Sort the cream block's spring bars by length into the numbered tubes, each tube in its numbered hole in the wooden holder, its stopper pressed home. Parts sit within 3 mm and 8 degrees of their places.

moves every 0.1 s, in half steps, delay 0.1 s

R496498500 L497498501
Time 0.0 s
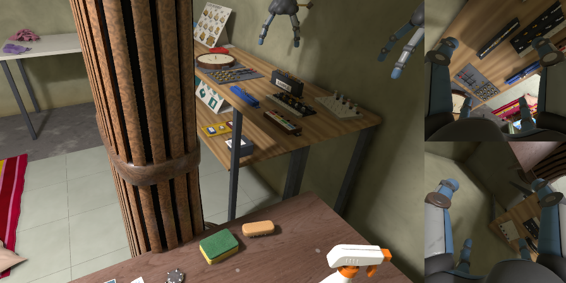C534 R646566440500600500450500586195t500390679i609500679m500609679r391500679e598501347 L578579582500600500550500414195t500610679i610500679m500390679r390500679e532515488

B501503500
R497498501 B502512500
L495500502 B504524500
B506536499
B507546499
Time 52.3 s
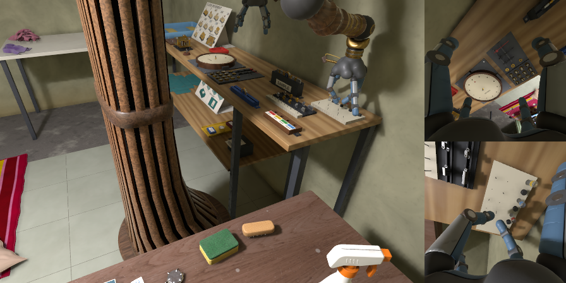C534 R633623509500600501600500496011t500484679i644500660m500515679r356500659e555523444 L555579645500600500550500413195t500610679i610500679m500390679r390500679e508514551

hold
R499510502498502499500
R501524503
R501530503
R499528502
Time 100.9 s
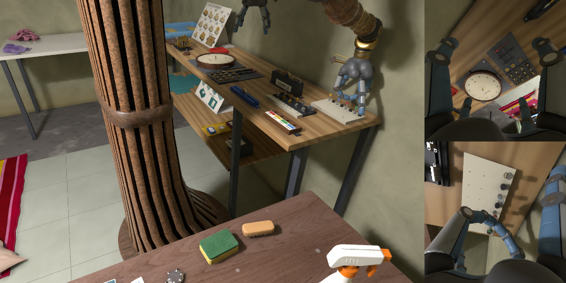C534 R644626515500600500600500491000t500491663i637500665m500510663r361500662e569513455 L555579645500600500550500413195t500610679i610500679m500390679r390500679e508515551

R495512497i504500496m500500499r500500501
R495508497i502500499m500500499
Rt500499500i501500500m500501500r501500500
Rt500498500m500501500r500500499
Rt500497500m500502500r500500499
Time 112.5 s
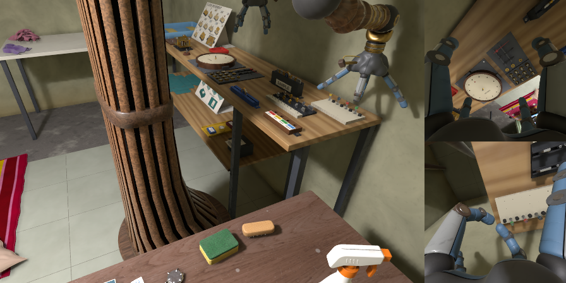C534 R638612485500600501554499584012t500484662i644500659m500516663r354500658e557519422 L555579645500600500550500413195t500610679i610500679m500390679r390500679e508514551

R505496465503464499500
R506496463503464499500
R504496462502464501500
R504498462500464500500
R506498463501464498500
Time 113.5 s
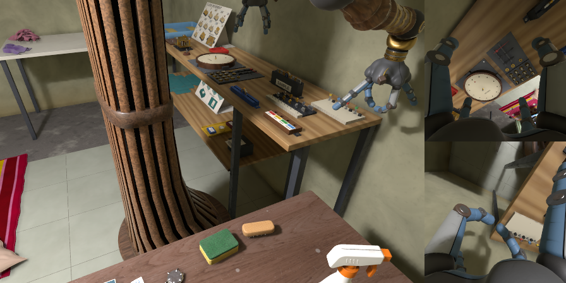C534 R642612465500600505485495599012t500484662i644500659m500516663r354500658e559511406 L555579645500600500550500413195t500610679i610500679m500390679r390500679e508514551

R506498463503464499500
R506496463503464499500
R504496462503464499500
R504498462500464500500
R504498462500464500500
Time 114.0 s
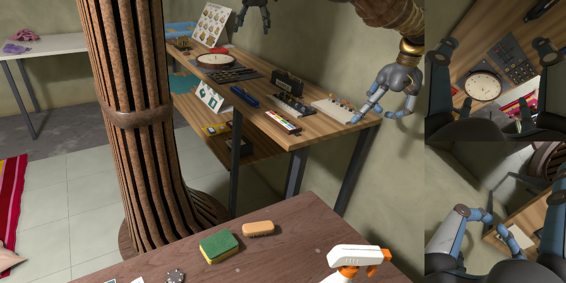C534 R645612454498600507452493587012t500484662i644500659m500516663r354500658e561507399 L555579645500600500550500413195t500610679i610500679m500390679r390500679e508514551

R506496463503464499500
R505496465503466499500
R505498467503470499500
R503498475501476498500
R501496485500484500500
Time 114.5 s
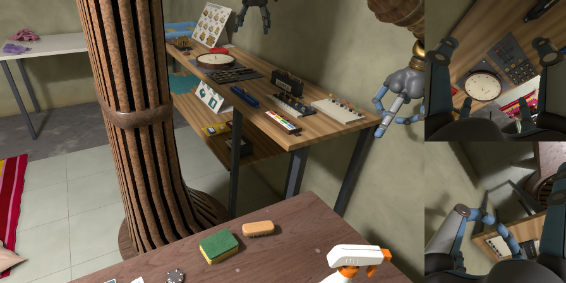C534 R647612444496600508427492568012t500484662i644500659m500516663r354500658e563502395 L555579645500600500550500413195t500610679i610500679m500390679r390500679e508514551

hold
hold
R497498501
hold
Rt500499501m500501501
Rt500488509m500512509
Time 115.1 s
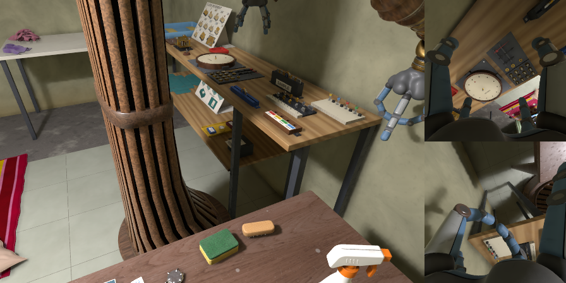C534 R647612443496600507424492564012t500484662i644500659m500516663r354500658e563501394 L555579645500600500550500413195t500610679i610500679m500390679r390500679e508514551

Rt500464518m500537518
Rt500435518m500565518
Rt500427508m500578507
Rt500444498m500559498
Rt500470495
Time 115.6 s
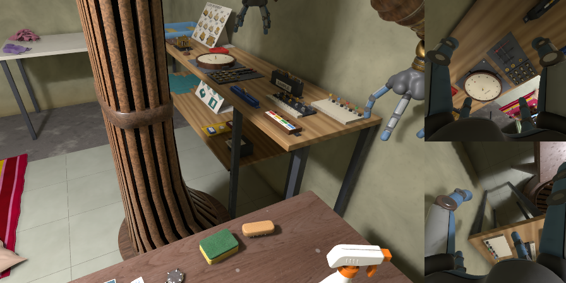C534 R647612443496600507424492564161t500409683i644500659m500590684r354500658e563501394 L555579645500600500550500413195t500610679i610500679m500390679r390500679e508514551

Rt500489497
hold
Rt500498499
Rt500500499
hold
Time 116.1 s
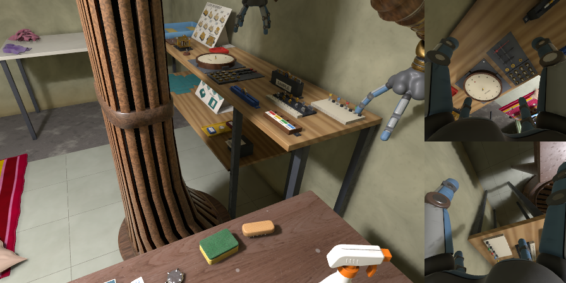C534 R647612443496600508424492564195t500390679i644500659m500609679r354500658e563501394 L555579645500600500550500413195t500610679i610500679m500390679r390500679e508514551

Re496512514
Re485526524
Rt500500501e479534530
Re480532533
Re482532534
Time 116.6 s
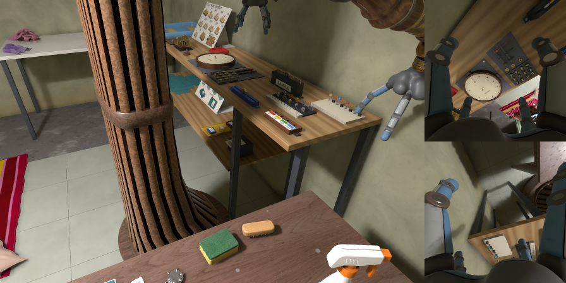C534 R647612443496600508424492564195t500390679i644500659m500609679r354500658e560506397 L555579645500600500550500413195t500610679i610500679m500390679r390500679e508514551

Re484528534
Re486526535
Re488524536
Re488524536
Re489522537
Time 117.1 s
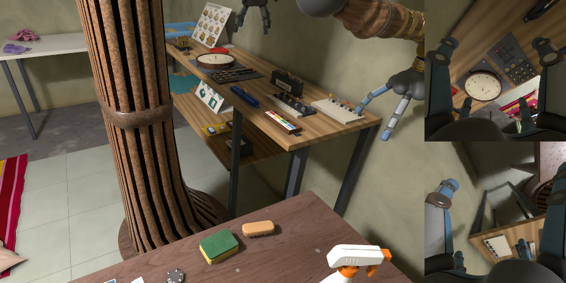C534 R647612443496600508424491564195t500390679i644500659m500609679r354500658e554515406 L555579645500600500550500413195t500610679i610500679m500390679r390500679e508515551

Re491518538
Re492516536
Re495514535
Re495512535
Re497510534
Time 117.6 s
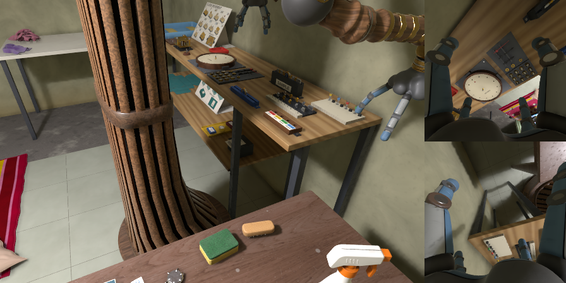C534 R647612443496600508424492564195t500390679i644500659m500609679r354500658e550521415 L555579645500600500550500413195t500610679i610500679m500390679r390500679e508515551

Re498508532
Re498508532
Re499508530
Re500506529
Re502504529
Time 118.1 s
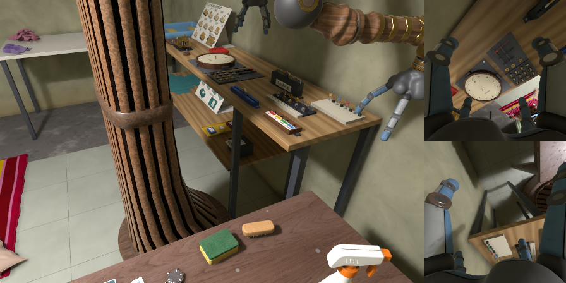C534 R647612443496600508424492564195t500390679i644500659m500609679r354500658e547524424 L555579645500600500550500413195t500610679i610500679m500390679r390500679e508515551

Re502502529
Re503502526
R491496500498504499500t500506500m500494500 L487500499500496500500
R481494498498510499500t500512500m500489500 L471500495500492500500
R469492495498520499500m500489500 L457498493500488500500
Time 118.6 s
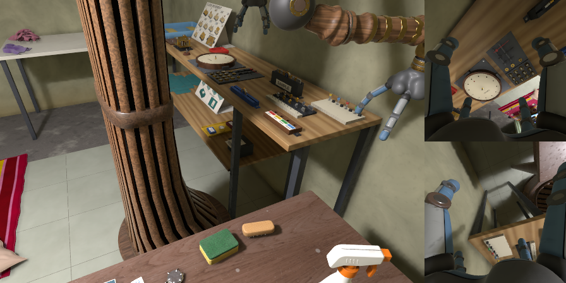C534 R646612443496600507425492566191t500394680i644500659m500605679r354500658e546526431 L553579644500600500552500414195t500610679i610500679m500390679r390500679e507515551

R460488492498528499500t500508499m500489499 L449498491500486500500
R455488492497534501500t500506499m500489499 L445500490500484500500
R452488493497536501500t500505500m500489500 L445500490498484499500
R451488492497536501500t500506500m500488500 L447500491498484499500
R451488492497536501500t500507500m500487500 L449500491499484502500
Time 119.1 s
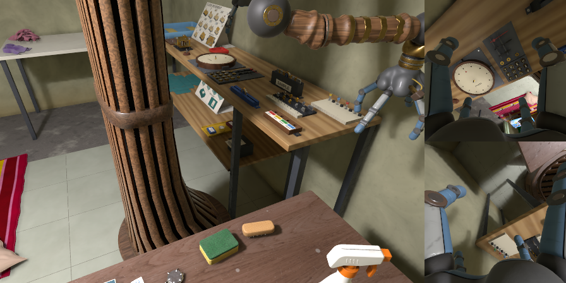C534 R635609441499600507448494585160t500408679i644500659m500587679r354500658e533531435 L540579642501600500563500423195t500610679i610500679m500390679r390500679e500520546

R451488492496538503500t500508500m500488500 L449500491499484502500
R451488492496538503500t500508500m500488500 L448500489500486500500
R451488492497536501500t500508500m500488500 L445500490500484500500
R449488491497536501500t500508500m500488500 L447500491497484501500e489504486
R451488492497536501500t500509500m500488500 L447500491497484501500e493502488
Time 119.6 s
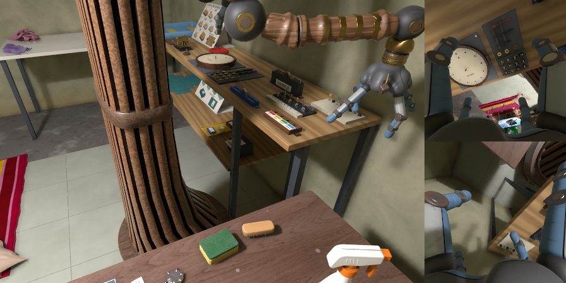C534 R623606438500600505481495598128t500420679i644500659m500568679r354500658e519535441 L526579639500600501574500433195t500610679i610500679m500390679r390500679e493524541

R452488493497538501500t500509500m500488500 L447500491499484502500e489504486
R451488492496538503500t500509500m500488500 L447500491499484502500
R451488492496536503500t500512500m500488500 L447500491500484500500
R451488492497536501500t500512500m500488500 L447500491500484500500
R451490491497536501500t500512500m500488500 L448498489499486502500
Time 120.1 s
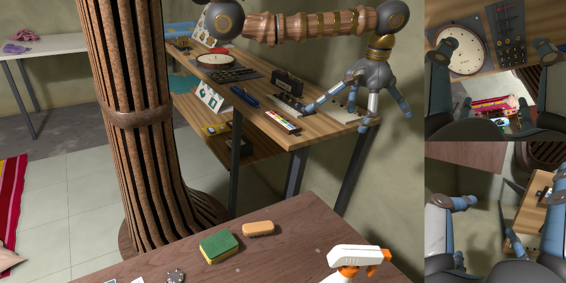C534 R610603436500600502518498598094t500436679i644500659m500550679r354500658e507537448 L512579636501600501584500446195t500610679i610500679m500390679r390500679e489525536

R451490491497536501500t500512500m500488500 L448498489499486502500
R451490492497538501500t500512500m500488500 L447500491497484501500
R451492492499538502500t500512500m500488500 L447500491497484501500
R451494491499536502500t500512500m500487500 L448500489500484500500
R451496491497536501500t500512500m500487500 L453500491500486500500e497498488
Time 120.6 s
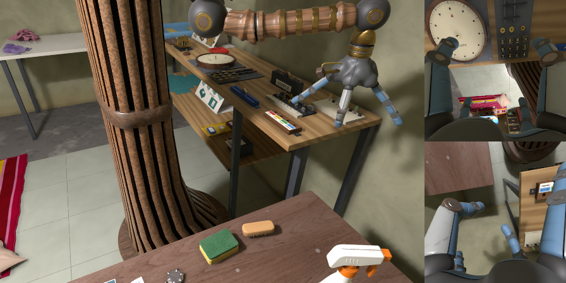C534 R596601433500600501552499586057t500455679i644500659m500532679r354500658e495537455 L498579633501600500591499458195t500610679i610500679m500390679r390500679e488524532

R453496491497536501500t500512500m500487500 L460498492499488502500e496500494
R451496491500538500500t500512500m500494499 L472500494499492502500
R451498491500538500500t500512500m500493499 L487500499
R451498491499536502500t500513500
R452498493499536502500t500507500m500499500
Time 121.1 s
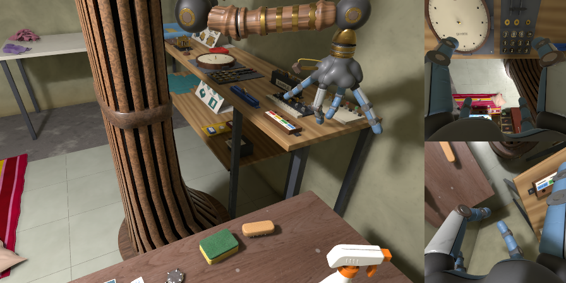C534 R584600430500600500579500562024t500475679i644500659m500518679r354500658e485535463 L491579632500600500594500466195t500610679i610500679m500390679r390500679e488524529

R451498491500538500500t500505497i500500499m500490496r502500502e474490536
R451498491500538500500t500503500i502500498m500499500r499500500e477488540
R451498491500538500500t500505498i502500498m500494497r501500501
R451498491500536500500t500511494i500499500m500487491r505500504
R451498491500536500500t500501501i504500497m500503502r500500499
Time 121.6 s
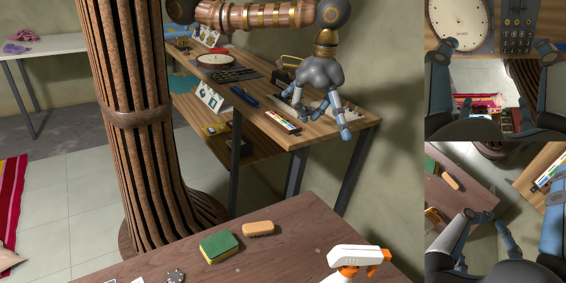C534 R571600428500600500595500530008t500484677i642500661m500512676r356500659e478531473 L491579632500600500594500465195t500610679i610500679m500390679r390500679e488524529

R451498491500538500500t500501500i503500497m500498500r497500497
R451498491499538502500t500500501i496500503m500499500r501500501
R452498489499536502500t500498502i502500498m500505503r497500497e490484540
R454498490500536500500r495500496e494482541
R456498490500534500500r495500496e493484539
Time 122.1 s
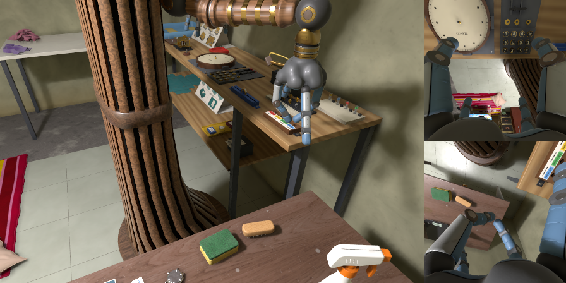C534 R558600426500600500600500494005t500486678i643500660m500511677r362500664e472527483 L491579632500600500594500465195t500610679i610500679m500390679r390500679e488524529

R464500492500528500500t500499500m500503501r495500496
R474500494500520500500i501500499r495500496
R484498497499512502500
Rr497500497
hold
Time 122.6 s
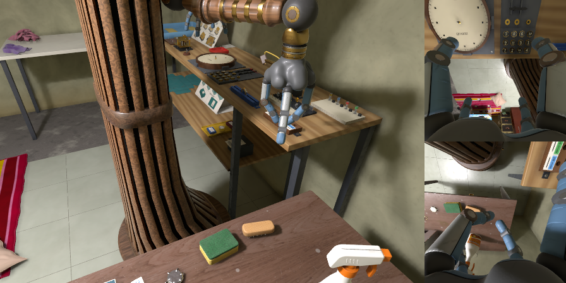C534 R551599424500600500597500474012t500484679i646500658m500515679r356500660e471524491 L491579632500600500594500465195t500610679i610500679m500390679r390500679e488524529

R499500497r497500497
Rr496500496
hold
R498500499
R501502498 L495498497
R503502499
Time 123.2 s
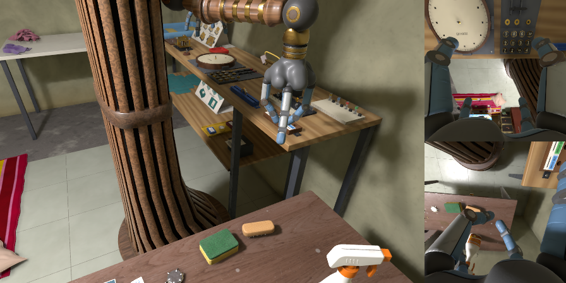C534 R551599424500600500597500474012t500484679i646500658m500515679r357500660e471524490 L491579632500600500594500465195t500610679i610500679m500390679r390500679e488524529

hold
hold
hold
B499501503
B494503510
B487506522
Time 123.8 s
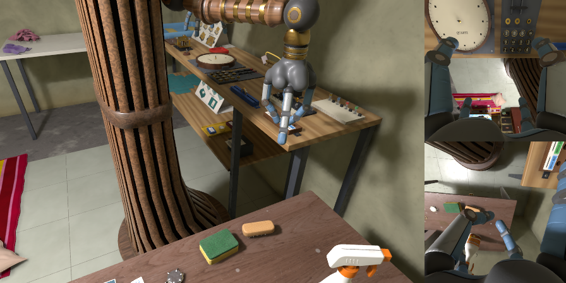C534 R552600425499600500597500475012t500484679i646500658m500515679r357500660e471524490 L490579632500600500594500466195t500610679i610500679m500390679r390500679e488524529

B480510534
B473513545
B466515555
R493496501 B462516563
B459518569
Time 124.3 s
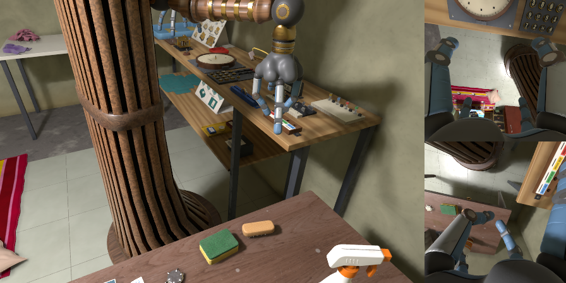C534 R545600440499600500600500491012t500484679i646500658m500515679r357500660e457524491 L450579634500600500598500482195t500610679i610500679m500390679r390500679e468524532

B456519573
B454519576
B454518576
B456518574
B458518570
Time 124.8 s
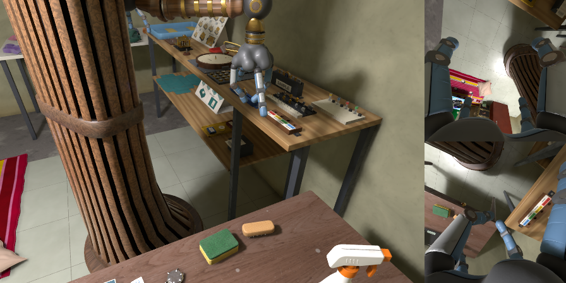C534 R529599462500600499598500519012t500484679i646500658m500515679r357500660e431524487 L383579622500600500599500510195t500610679i610500679m500390679r390500679e430524530

B462517564
B467514556
B472512547
B478510537
B486507525
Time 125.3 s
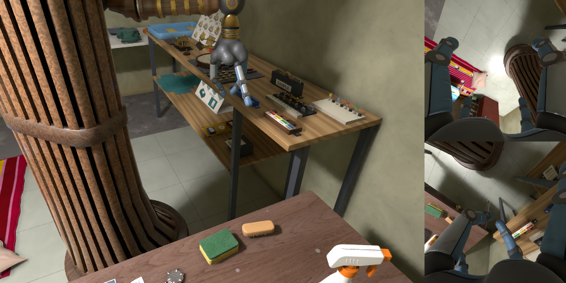C534 R513599476500600499592500540012t500484679i646500658m500515679r357500660e411524478 L336579601501600500595499531195t500610679i610500679m500390679r390500679e400524520

B493503513
hold
hold
hold
hold
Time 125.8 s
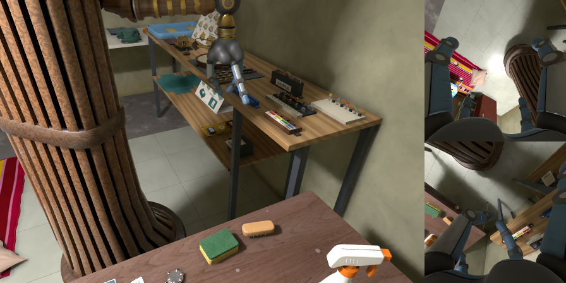C534 R511600478500600499590500543012t500484679i646500658m500515679r357500660e407524476 L330579597500600500594500535195t500610679i610500679m500390679r390500679e394524517

hold
hold
hold
hold
hold
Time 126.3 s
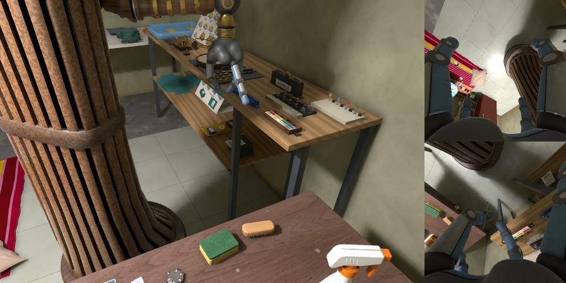C534 R510599478500600500590500543012t500484679i646500658m500515679r357500660e407524476 L330579596500600500594500535195t500610679i610500679m500390679r390500679e394524517

hold
R499504497 L499502497
R499510497e500510500 L499508497e500510500
R499516497e500520500 L499516497e500520500
R499522497e500526500 L499522497e499526502
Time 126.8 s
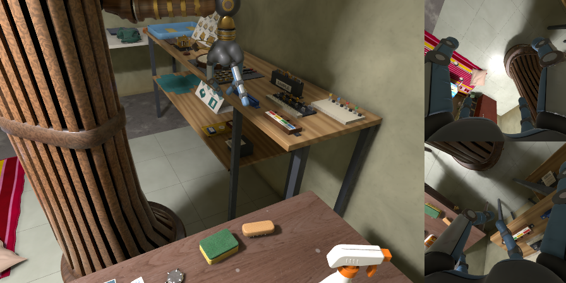C534 R511601478500600499590500543012t500484679i646500658m500515679r357500660e407525476 L330581597500600500594500535195t500610679i610500679m500390679r390500679e394525517

R499528497e500530500 L499528497e499530502
R499534497e500538500 L501534498e500536500
R501540498e500542500 L501540498e500540500
R501546498e503542499 L499544497e500540500
R499548497e501540498 L499548497e500540500
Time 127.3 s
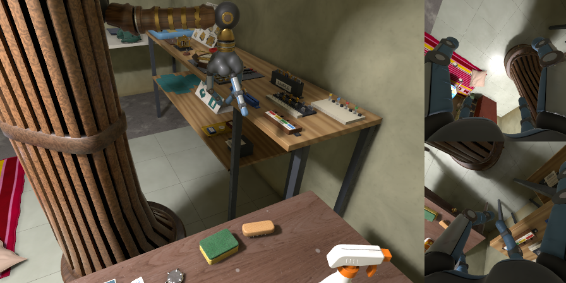C534 R511611478500600499590500543012t500484679i646500658m500515679r357500660e407534476 L330590597500600500594500535195t500610679i610500679m500390679r390500679e394534517

R499544497e500540500 L499544497e500540500
R498542499e500540500 L499542497e500540500
R500540500e500540500 L501540498e500540500
R501540498e500540500 L501538498e500540500
R499536497e500540500 L499534497e499540502
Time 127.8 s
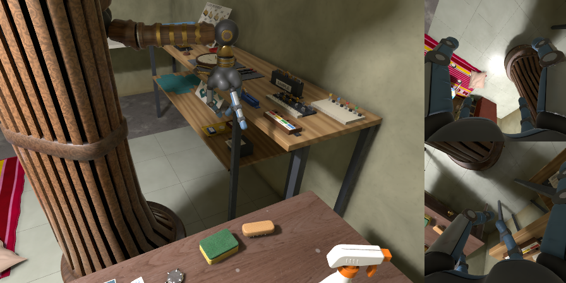C534 R511623478500600499590500543012t500484679i646500658m500515679r357500660e407545476 L330603596500600500594500535195t500610679i610500679m500390679r390500679e395545516

R499538497e500540500 L499536497e499540502
R499540497e500540500 L499540497e499540502
R501540498e502540501 L501540498e499540502
R501538498e502540501 L501536498e499540502
R499540497e500540500 L499538497e499540502
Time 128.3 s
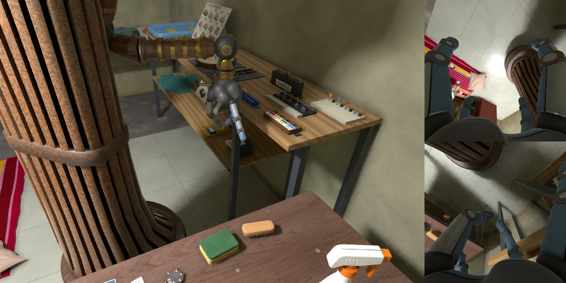C534 R511634478500600499590500543012t500484679i646500658m500515679r357500660e407556476 L330614596500600500594500535195t500610679i610500679m500390679r390500679e395556516

R499540497e500540500 L499540497e499540502
R498538499e500540500 L498538499e499540502
R500536500e501540498 L500538500e499540502
R501538498e501540498 L499538497e500540500
R499538497e502540501 L499538497e500540500
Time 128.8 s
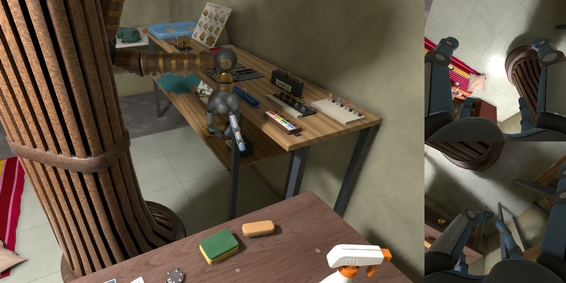C534 R511645478500600499590500543012t500484679i646500658m500515679r357500660e407567476 L330625597500600500594500535195t500610679i610500679m500390679r390500679e395567517

R499538497e500540500 L501536498e500540500
R499538497e500540500 L501536498e500540500
R501540498e502540501 L499540497e500540500
R500540500e502540501 L499542497e499540502
R500538500e500540500 L501538498e499540502
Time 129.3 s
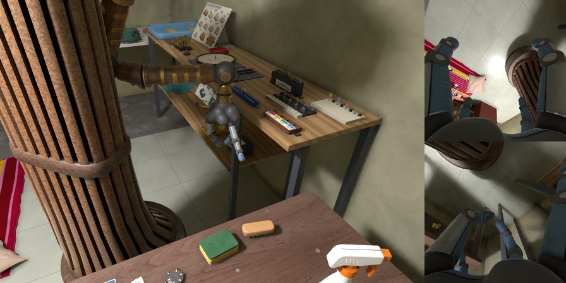C534 R511656478500600499590500543012t500484679i646500658m500515679r357500660e407578476 L330636596500600500594500535195t500610679i610500679m500390679r390500679e395578516

R499538497e500540500 L500536500e499540502
R499540497e500540500 L498540499e499540502
R499540497e500540500 L499540497e498540499
R499540497e501540498 L499538497e500540500
R501538498e500540500 L499536497e500540500
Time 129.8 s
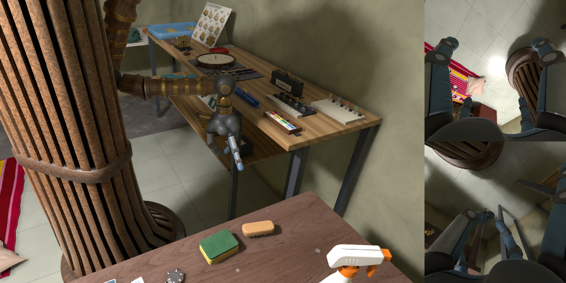C534 R511667478500600499590500543012t500484679i646500658m500515679r357500660e407589476 L330647596500600500594500535195t500610679i610500679m500390679r390500679e395589516

R500538500e502540501 L501538498e500540500
R500538500e500540500 L501538498e500540500
R499538497e500540500 L499538497e499540502
R499540497e500540500 L498538499e499540502
R498540499e500540500 L498540499e499540502
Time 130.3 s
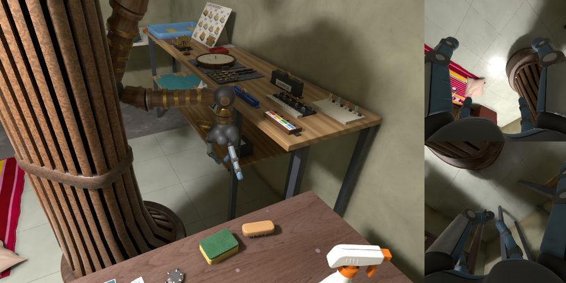C534 R511678478500600499590500543012t500484679i646500658m500515679r357500660e407600476 L330657596500600500594500535195t500610679i610500679m500390679r390500679e395600516

R500538500e500540500 L501538498e500540500
R501538498e500540500 L501538498e500540500
R501538498e500540500 L501538498e500540500
R499540497e500540500 L499538497e500540500
R499538497e500540500 L499536497e499540502
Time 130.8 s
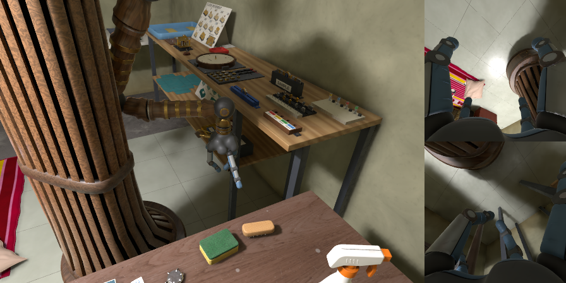C534 R511689478500600499590500543012t500484679i646500658m500515679r357500660e407611476 L330668596500600500594500535195t500610679i610500679m500390679r390500679e395611516

R500532500e500540500 L498532499e497542501
R500524500e500538500 L500526500e497540501
R501518498e500528500 L501518498e499528502
R499514497e502516501 L499512497e499514502
Le500506500
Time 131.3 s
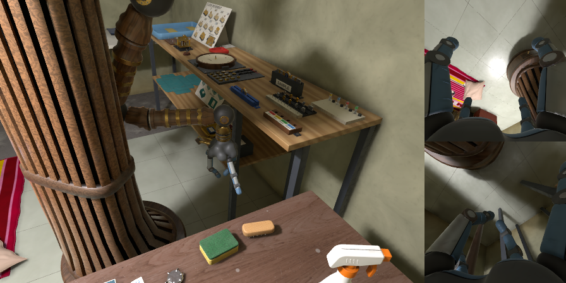C534 R511696478500600499590500543012t500484679i646500658m500515679r357500660e407621476 L330676596500600500594500535195t500610679i610500679m500390679r390500679e394621517

hold
hold
R502512501501494498500 L500500513
R507526503502486496500 L502500529
R510542507500478496500 L501500540
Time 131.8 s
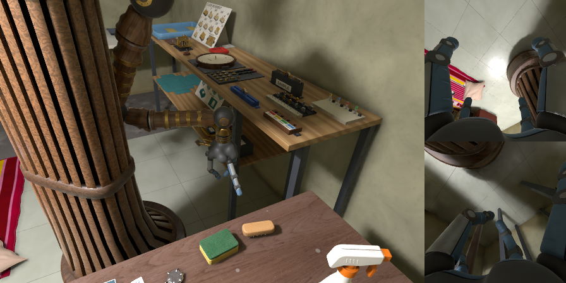C534 R511699478501600500589500546012t500484679i646500658m500515679r357500660e407622476 L330676599500600500594500535195t500610679i610500679m500390679r390500679e394622518

R513554510501472494500 L501500545
R515560511502468492500 L502500547
R517562510502466490500e508506482 L501500549e480502533
R519564511502466490500e512506484 L501498549e482500534
R523564513502466490500e518510480 L502498547
